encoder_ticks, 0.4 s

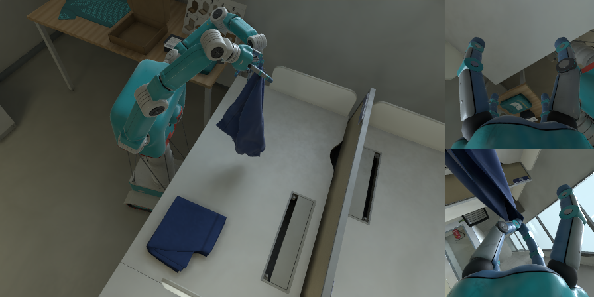R joints 164 37 -128 39 -19 72 173, 500 -66 702, 68 46 -57, 42 39 82, 0, tips 0 -4 124, 75 0 121, 0 5 121, -83 0 119. L joints 125 68 -93 92 -57 98 -42, 456 255 342, 0 0 -100, 0 -100 0, 126, tips 0 73 123, 73 0 123, 0 -73 123, -73 0 123. Torso joints 335. Base. Camera 522 -889 1392, -8 54 -84, 97 24 7
3910,2467,588,2489,1837,2872,4016,0,0,-4,124,75,0,121,0,5,121,-83,0,119,3475,2823,986,3092,1402,3158,1571,126,0,73,123,73,0,123,0,-73,123,-73,0,123,335,0,0,2048

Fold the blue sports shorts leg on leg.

3911,2468,588,2490,1837,2872,4017,0,0,28,94,75,0,121,0,-32,82,-85,0,117,3475,2824,986,3092,1402,3158,1572,126,0,73,123,73,0,123,0,-73,123,-73,0,123,335,0,0,2048
